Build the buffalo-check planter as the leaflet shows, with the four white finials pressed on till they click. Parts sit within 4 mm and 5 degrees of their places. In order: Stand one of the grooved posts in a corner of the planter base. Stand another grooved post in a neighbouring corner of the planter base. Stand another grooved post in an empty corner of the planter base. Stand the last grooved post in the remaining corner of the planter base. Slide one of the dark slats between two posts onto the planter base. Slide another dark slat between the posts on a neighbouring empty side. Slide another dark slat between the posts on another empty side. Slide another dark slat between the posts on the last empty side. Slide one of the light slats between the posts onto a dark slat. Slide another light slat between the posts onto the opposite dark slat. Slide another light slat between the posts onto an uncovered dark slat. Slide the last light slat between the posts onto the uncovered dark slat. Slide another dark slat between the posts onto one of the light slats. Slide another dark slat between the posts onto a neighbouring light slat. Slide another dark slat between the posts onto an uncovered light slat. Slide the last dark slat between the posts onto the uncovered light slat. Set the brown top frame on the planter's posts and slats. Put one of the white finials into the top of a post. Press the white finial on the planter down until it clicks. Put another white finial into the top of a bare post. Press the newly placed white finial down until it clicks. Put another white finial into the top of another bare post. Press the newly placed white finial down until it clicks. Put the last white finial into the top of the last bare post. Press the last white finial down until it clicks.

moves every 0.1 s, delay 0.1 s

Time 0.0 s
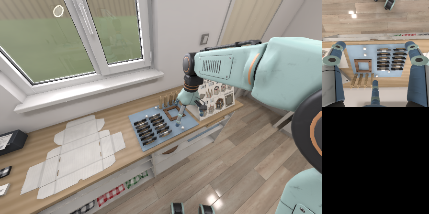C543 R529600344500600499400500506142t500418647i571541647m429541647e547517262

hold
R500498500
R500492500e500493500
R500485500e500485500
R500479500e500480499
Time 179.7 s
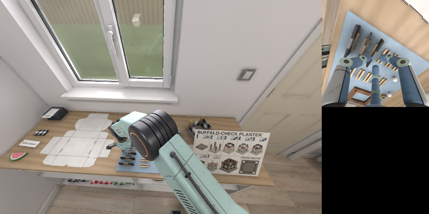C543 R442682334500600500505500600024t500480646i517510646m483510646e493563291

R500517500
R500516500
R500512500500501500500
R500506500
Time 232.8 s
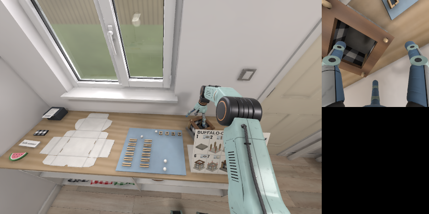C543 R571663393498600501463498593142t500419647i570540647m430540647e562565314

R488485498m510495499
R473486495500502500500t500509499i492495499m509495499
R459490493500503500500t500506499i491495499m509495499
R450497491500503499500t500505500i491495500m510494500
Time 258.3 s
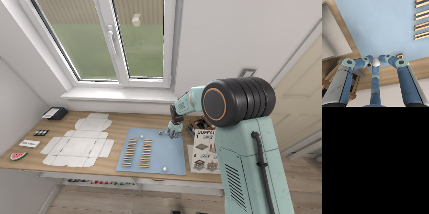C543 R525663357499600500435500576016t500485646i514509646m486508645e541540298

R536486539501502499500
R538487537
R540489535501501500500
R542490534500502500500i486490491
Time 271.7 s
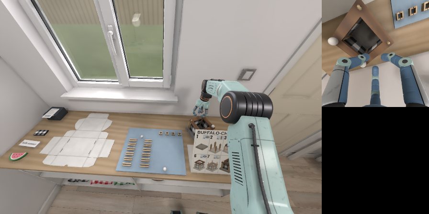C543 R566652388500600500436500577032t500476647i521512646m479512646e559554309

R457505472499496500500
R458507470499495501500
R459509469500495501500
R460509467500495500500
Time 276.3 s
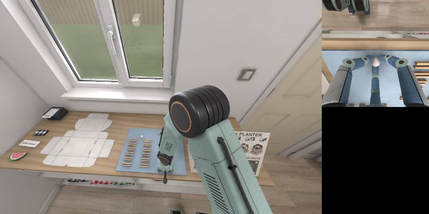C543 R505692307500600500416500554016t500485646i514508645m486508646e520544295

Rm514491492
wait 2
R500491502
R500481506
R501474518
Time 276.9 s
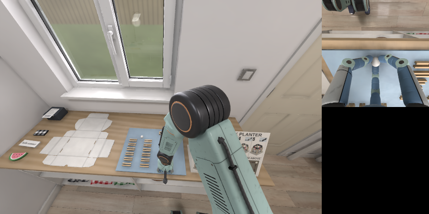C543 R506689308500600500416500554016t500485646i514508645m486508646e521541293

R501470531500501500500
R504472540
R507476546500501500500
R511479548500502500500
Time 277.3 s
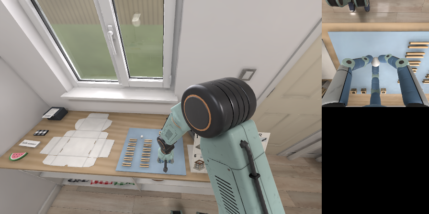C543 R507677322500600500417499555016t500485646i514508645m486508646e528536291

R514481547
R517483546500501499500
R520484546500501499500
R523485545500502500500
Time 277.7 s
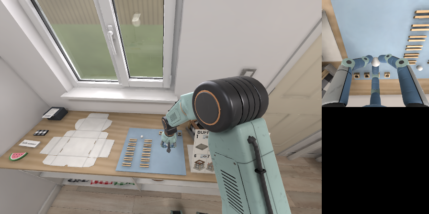C543 R513669342500600500418500557016t500485646i514508645m486508646e534537294

R526486543
R529487541501501500500
R531488540501502500500i486493493m513490492
R535488539
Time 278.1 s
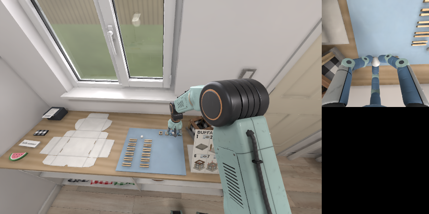C543 R525663361499600500419500559016t500485646i514508645m486508646e541542300

R536489535
R540490533501501499500
R541492531500502499500
R543493528500502500500i488491493m515492492
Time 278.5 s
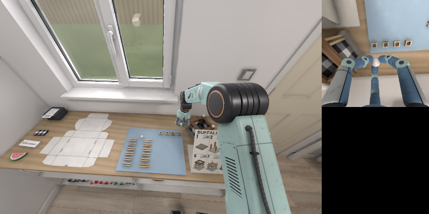C543 R541658376499600500420500560016t500485646i513510645m485507646e548548305

R542494524t500509496i491492495m513494494
R535498517t500508496i494493496m511496495
R525501510
R513501505i492493495
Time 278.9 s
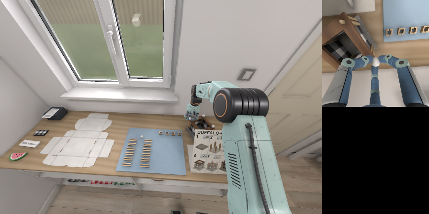C543 R557657385499600499421499561017t500484646i514509645m485508646e555554309

Ri491493495m511494494
Rt500509496i490493495m511493494
R500500500
hold
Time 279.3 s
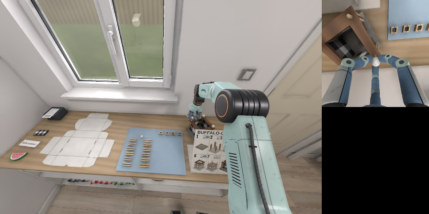C543 R559657386499600500421499561017t500484646i515508645m486508646e556554309

Rt500510495i489493494
Rm512492493
hold
Ri488493494
Rt500511495
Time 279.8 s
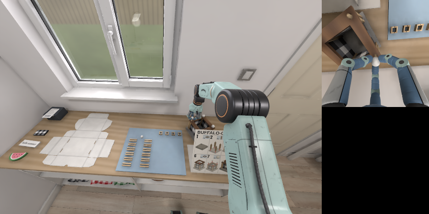C543 R559657386499600500421499561016t500484646i514508645m486508646e556554309

R500501500i488492493m513492492
R500504501i488492493
R500508502t500512494i487492493m514491492
R500508502
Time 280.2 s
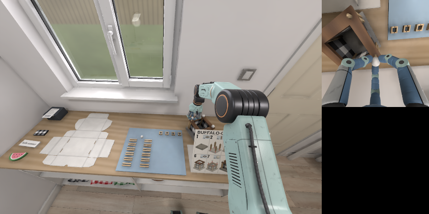C543 R559658386499600500421499561016t500484646i514508645m486508645e556555310

R500507501
R500506500
R500506499
R500505500
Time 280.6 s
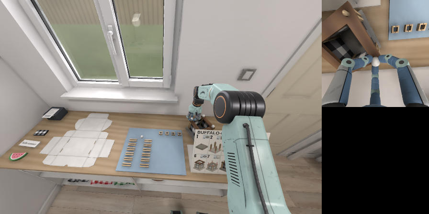C543 R559661387499600500421499561016t500484646i514508645m486507645e556557311

R500504500
hold
hold
hold
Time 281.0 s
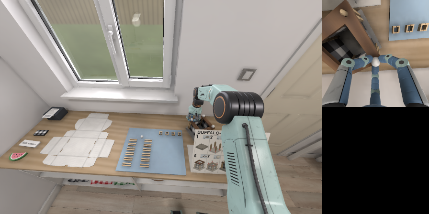C543 R559662387499600500421499561016t500484646i514509645m486507645e556557311

Rt500509496i490493495m510494495
Rt500503499i497498499m504498499
Rt500499500i501501500m499500500
Rt500497500i503502500m497501500
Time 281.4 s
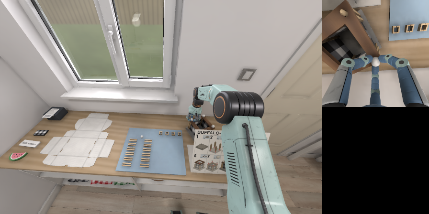C543 R559662387499600500421499561017t500484646i515509646m485508646e556557311

Rt500497500m497501500
hold
Rt500498500m499501500
Rt500498500i501500500m499502500
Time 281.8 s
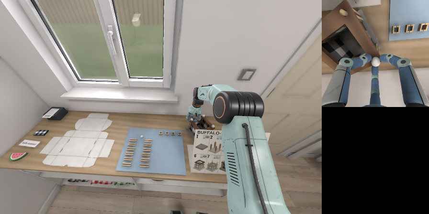C543 R559662387499600500421499561025t500480646i517510646m482510646e556557311

Rt500498500i502501501m499502500
R500496500m498502501
R500493500
R500494500t500499500
hold
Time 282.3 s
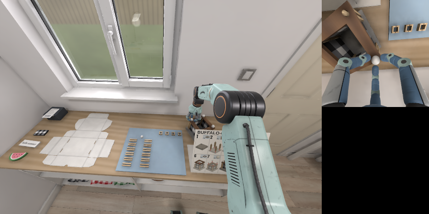C543 R559660387499600500421499561028t500478646i519511646m481511647e556556310

hold
hold
Rt500504500i496497500m505497500
hold
Rt500504500i496497500m505497500
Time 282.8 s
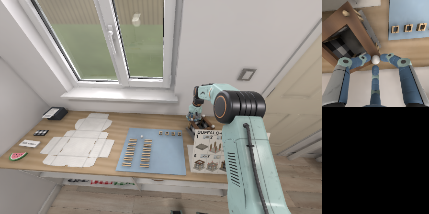C543 R559660387499600500421499561023t500481646i517510647m484510647e556556310

Rt500504500i495497500m505497499
Rt500504501m505497500
Rt500502501i499500500m501499500
Rt500513492i481490488m519489488
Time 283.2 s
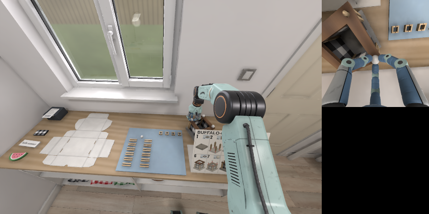C543 R559660387499600500421499561017t500483648i515508648m486508648e556556310

Rt500527481i466480471m534480470
Rt500529479i464479467m536479466
Rt500521487i470483475m530484475
R500506500t500519488i471483476m529484475
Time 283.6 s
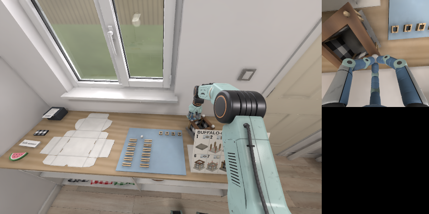C543 R559659387499600500421499561006t500490643i510506645m490505645e556556310

R500510500t500520487i471483474m530484474
R500513500i470482474m530483473
R501516500t500521486i469482472m531483472
R501519499t500522486m532482471
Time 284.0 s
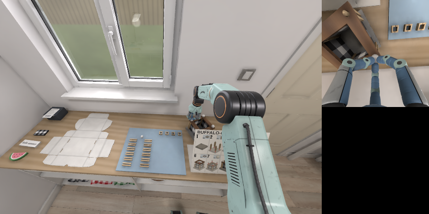C543 R559660388499600501421499561006t500490643i510506645m490505645e556556311

R501523499t500522485i468481471m532482470
R500524500t500523485i467481470m533481469
Rt500523484i466480469m534481468
R500521499t500524484i466480468m534481467
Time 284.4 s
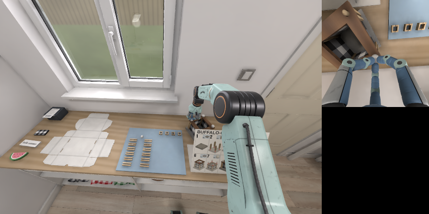C543 R559660388499600501421498561007t500490642i511506644m490505645e556557312

R501516499t500525483i465480467m535480466
R501511499t500525482i465479465m535480464
R500505500
R500503500t500526481i464479463m537479462
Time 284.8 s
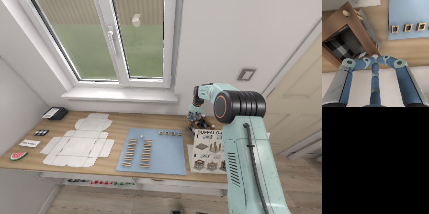C543 R559660387499600500421499561006t500490643i510506645m490505645e556556310

Rt500527480i463479462m537479461
Ri463478461m538479460
Rt500528479i462478460m538479459
hold
Rt500526482i465479465m535480464
Rt500512493i479488484m521489483
Rt500495502i500500499m499501499
Rt500488504i509505502m490506502
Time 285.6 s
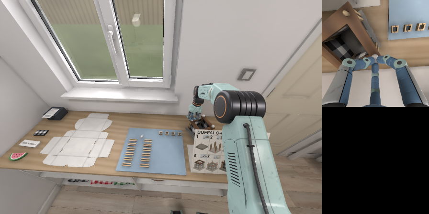C543 R559660387499600500421499561006t500490643i510506645m490505645e556556310

Rt500486504i511506502m488507502
Rt500487504i511506503m488508503
R500500500t500496501i505503501m496503501
Rt500501500i501500500
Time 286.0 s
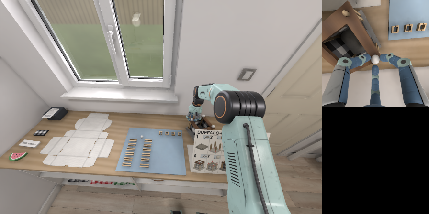C543 R559660387499600500421499561032t500475647i520512647m479512647e556556310

R500501500i499499500
R500505500m501499500
R500506500
Ri499500500
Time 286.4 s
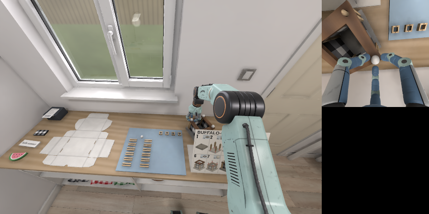C543 R559662387499600500421499561030t500477647i520511647m480511647e556557311

hold
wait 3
Rt500505500i495497500m504498500
hold
Rt500505500m505497500
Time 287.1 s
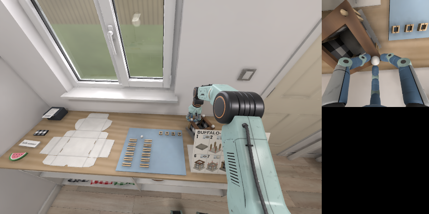C543 R559662387499600500421499561023t500481647i517510647m482510647e556557311

Rt500505500i495497500m505497500
Rt500501500i499500500m505497500
Rm502499500
Rt500505498i494496497m504498498
Rt500509496i490494494m508496495
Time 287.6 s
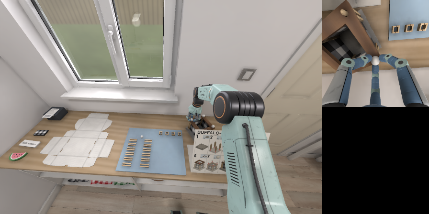C543 R559662387499600500421499561017t500483647i514509647m486508647e556557311

Ri490494495
Rt500507497
Ri492494496
R500498500
hold
R500497500
hold
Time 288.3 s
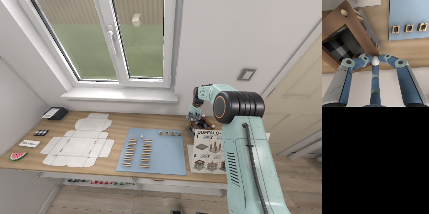C543 R559661387499600500421499561017t500483647i515508647m486508646e556557311

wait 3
Ri491494496m508495496
Rt500508496i490494495m509494495
Rt500507497i491494496m508495496
Ri492495496m507496496
hold
hold
R500501500
R500502500
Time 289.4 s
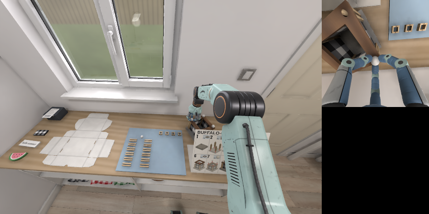C543 R559661387499600500421499561017t500483647i514508647m486508646e556557311

R500502500
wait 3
Rt500503498i496497498m504498498
Rt500500499i499500500m501500500
Rt500498500i502501500m498501500
Rt500496500i504502500m496502500
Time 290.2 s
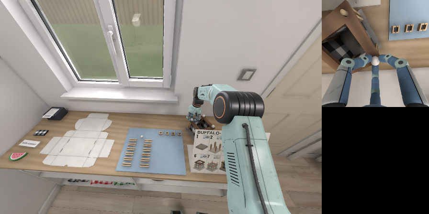C543 R559662387499600500421499561019t500482647i515509647m485508647e556557311

Rt500494500i506503499m494504499
Rm495503500
Ri503502500
hold
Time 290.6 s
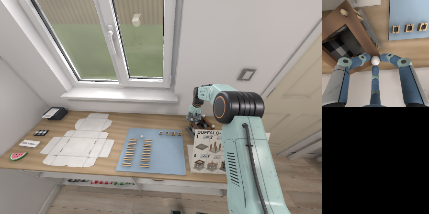C543 R559662387499600500421499561031t500476647i520512646m480511646e556557311

hold
hold
R500491499
R499481499
R497477499
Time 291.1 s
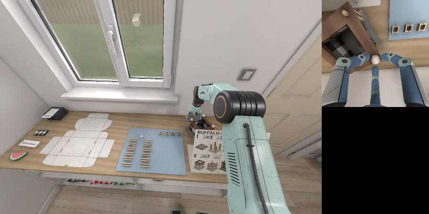C543 R559658387499600500421499561032t500476647i521512647m480512646e556555309

R492481499500501500500
R478489496500504500500
R463496493500509500500
R454503490500512500500
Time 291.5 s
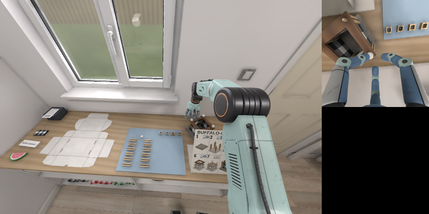C543 R550653385499600500425499567032t500476647i521512647m480512646e551551307

R451507490500514500500
R450510490500515500500
R451512490499514501500
R450513490500514501500
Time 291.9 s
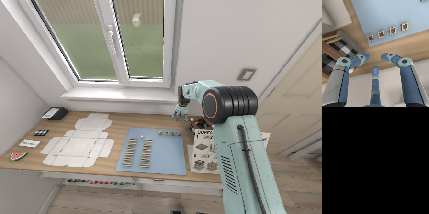C543 R529657380500600500441500581032t500476647i521512647m480512646e542550306

R451514490500515500500
R451515490500515500500
R451515491500515501500
R452515491500514501500
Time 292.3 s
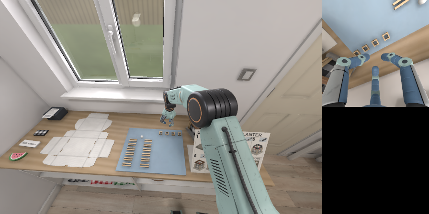C543 R507663376500600500461500592032t500476647i521512647m480512646e531553306

R452516490500514501500
R451517490500515500500
R452517490500515500500
R452518490500515501500
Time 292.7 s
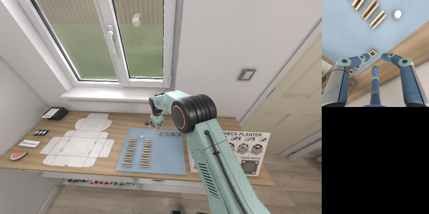C543 R486670372501600500482500598032t500476647i521512647m480512646e519560306

R453518491500514501500
R454518491500514500500
R457518491500513500500
R466516493501508501500
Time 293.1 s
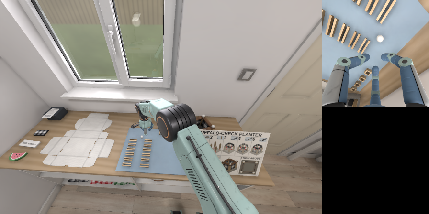C543 R467678368501600500503500600032t500476647i521512647m480512646e508571306

R476513495
R488507498
hold
hold
